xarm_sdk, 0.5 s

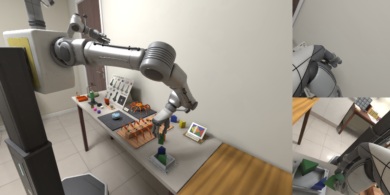R 271 -580 117, -1 -1 -100, -82 57 0, 10, tips 16 37 134, 26 64 135, 7 63 135, -11 46 60. L 572 70 633, 45 -84 -29, -79 -53 31, 104, tips 9 10 133, 25 -112 135, 6 -113 135, -11 -113 131. Base. Camera -318 -827 570, 81 47 -35, 51 -86 2
right.set_servo_cartesian([271.0, -580.3, 116.6, 179.8, -0.6, -124.9])
right.set_gripper_position(85)
right.move_thumb(16.4, 37.0, 133.7)
right.move_index(25.9, 63.9, 135.2)
right.move_middle(6.7, 63.2, 134.8)
right.move_ring(-10.8, 46.2, 60.3)
left.set_servo_cartesian([572.3, 69.6, 633.2, 133.3, -65.0, -12.2])
left.set_gripper_position(850)
left.move_thumb(8.8, 9.9, 133.1)
left.move_index(24.9, -112.5, 134.8)
left.move_middle(6.5, -112.5, 135.3)
left.move_ring(-11.4, -113.1, 131.3)
base.move(0.0, 0.0, 0.0)

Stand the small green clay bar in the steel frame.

right.set_servo_cartesian([219.4, -584.1, 108.8, 179.7, -0.4, -152.2])
right.set_gripper_position(0)
right.move_thumb(17.1, 47.1, 131.0)
right.move_index(24.7, 58.4, 133.6)
right.move_middle(6.4, 58.6, 133.2)
right.move_ring(-10.8, 45.8, 60.5)
left.set_servo_cartesian([572.5, 69.7, 633.1, 133.2, -65.0, -12.0])
base.move(-0.2, -0.1, 0.0)
